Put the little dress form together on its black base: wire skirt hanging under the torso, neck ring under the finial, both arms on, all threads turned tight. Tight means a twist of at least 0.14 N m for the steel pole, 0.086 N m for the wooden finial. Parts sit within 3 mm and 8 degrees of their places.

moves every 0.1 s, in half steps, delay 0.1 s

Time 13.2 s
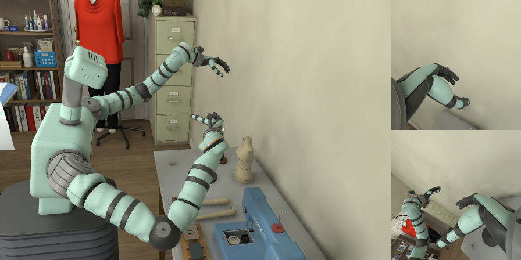C525 R513609514441490580578516560080t513490603i518589604m503590605e487651413 L536596601573560467450513414046t513490605i518431605m503432605e443625614

L492626539499476529500e467494525
L485610541498478527500e470496520
L482588536498480520500e477498514
L483560528498486514500e487498508
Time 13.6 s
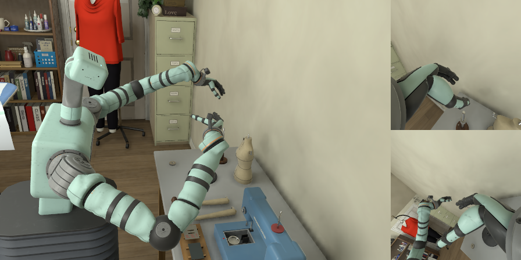C525 R513609515441490580578516560080t513490603i518589604m503590605e487651413 L534624611564573478465503406046t513490605i518431605m503432605e434625620

L486536517499492510500e492500504
hold
L498498499
hold
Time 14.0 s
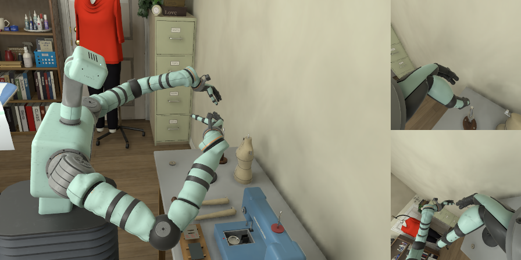C525 R513609515441490580578516560080t513490603i518589604m503590605e487651413 L532631614561577481470500405046t513490605i518431605m503432605e431624622

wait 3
L497496497
hold
L497496497
hold
hold
L499520497
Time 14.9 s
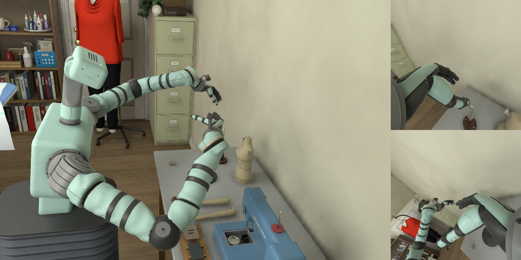C525 R513609515441490580578516560080t513490603i518589604m503590605e487651413 L532631614561577481470500405046t513490605i518431605m503432605e431624622

L499546497
L498568499
L497584501
L496594499498498499500
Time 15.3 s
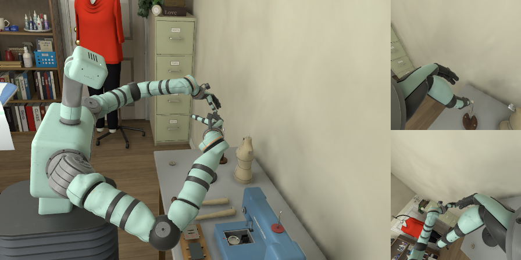C525 R513609515441490580578516560080t513490603i518589604m503590605e487651413 L533643614561577481470500405046t513490605i518431605m503432605e430628623

L496594499
L497586497
L499576497e499532497
L498558499
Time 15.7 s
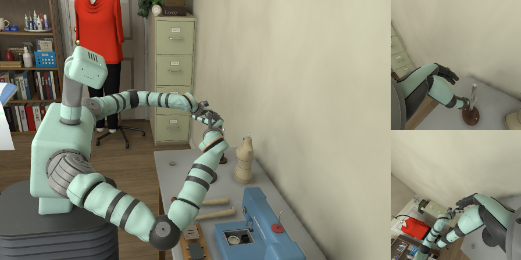C525 R513609515441490580578516560080t513490603i518589604m503590605e487651413 L533664614561577481471499404046t513490605i518431605m503432605e428638623

L496538499
L496516499
hold
hold
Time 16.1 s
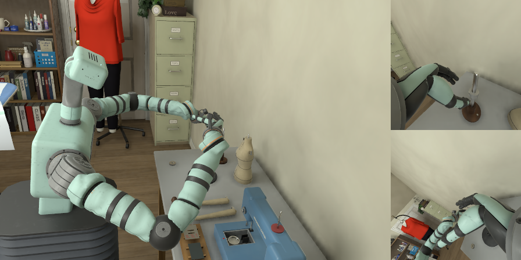C525 R513609515441490580578516560080t513490603i518589604m503590605e487651413 L532671614561577481471499404046t513490605i518431605m503432605e427641623

L515514492503502499500
L531532489503504499500
L533536488
L529532488
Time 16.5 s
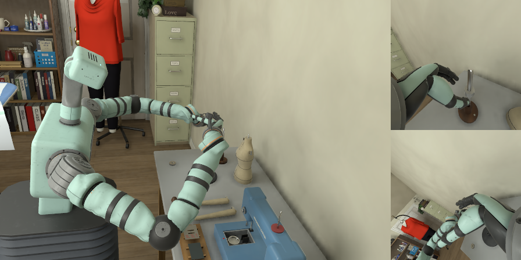C525 R513609515441490580578516560080t513490603i518589604m503590605e487651413 L537676612561577481469500405046t513490605i518431605m503432605e430644621

L522526490
L515520492
L508510494
hold
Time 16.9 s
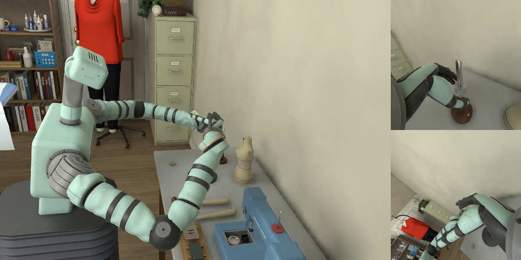C525 R513609515441490580578516560080t513490603i518589604m503590605e487651413 L542682611561577480469500405046t513490605i518431605m503432605e435648617

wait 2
Lt500495500i500505500m500505500
hold
Lt500495500i500505500m500505500
Lt500496500i500505500m500505500
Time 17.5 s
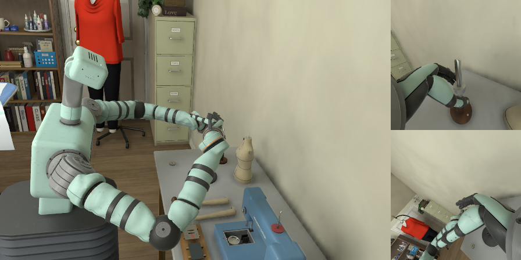C525 R513609515441490580578516560080t513490603i518589604m503590605e487651413 L542682611561576481469501405040t513487605i518435605m504435605e436649617

Lt500496500i500505500m500505500
Lt500496500i500504500m500505500
Lt500495500i500504500m500505500
Lt500495500i500504500m500505500
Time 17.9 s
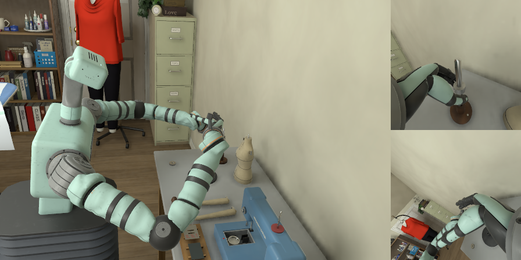C525 R513609515441490580578516560080t513490603i518589604m503590605e487651413 L542682611561576481469501405029t513483605i518440605m504441605e436649617

Lt500495500i500504500m500505500
Lt500495500i500504500m500505500
Lt500498499i500501500m500501500
Lt500491498i500504499m500502499
Lt501484495i500509497m500504497
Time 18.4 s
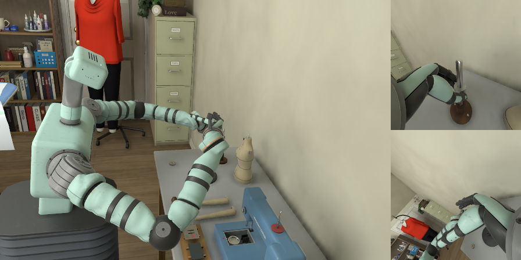C525 R513609515441490580578516560080t513490603i518589604m503590605e487651413 L542682611561576481469501405022t513479605i518444606m503446606e436649617

Lt501480493i499512496m500506497
Lt501481494
Li499512496m501507498
hold
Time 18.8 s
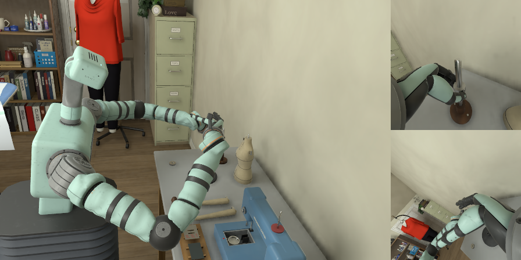C525 R513609515441490580578516560080t513490603i518589604m503590605e487651413 L542683611561576481469501405019t513477604i517444605m503446605e436649617

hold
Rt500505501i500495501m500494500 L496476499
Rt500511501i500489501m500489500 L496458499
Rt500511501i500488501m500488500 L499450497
